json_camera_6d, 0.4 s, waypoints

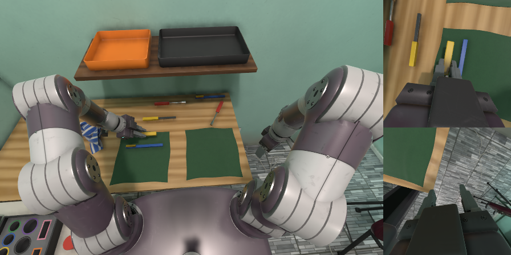R 301 92 687, 0 55 84, 83 -47 31, 60. L -233 27 790, 49 29 82, 7 93 -37, 17. Base. Head -6 56. Camera 1497, 0 -56 -83
{"right": {"position": [0.301, 0.092, 0.687], "rotation": [-0.558, -0.694, 0.455, 0.830, -0.466, 0.308], "gripper": 0.060}, "left": {"position": [-0.233, 0.027, 0.790], "rotation": [0.871, -0.235, -0.431, 0.069, 0.928, -0.367], "gripper": 0.017}, "base": [0.000, 0.000, 0.000], "head": [-0.099, 0.980]}

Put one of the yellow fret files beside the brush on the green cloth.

{"right": {"position": [0.301, 0.092, 0.687], "rotation": [-0.558, -0.694, 0.455, 0.830, -0.466, 0.308], "gripper": 0.060}, "left": {"position": [-0.214, 0.064, 0.773], "rotation": [0.868, -0.245, -0.432, 0.073, 0.924, -0.376], "gripper": 0.010}, "base": [0.000, 0.000, 0.000], "head": [-0.097, 0.979]}
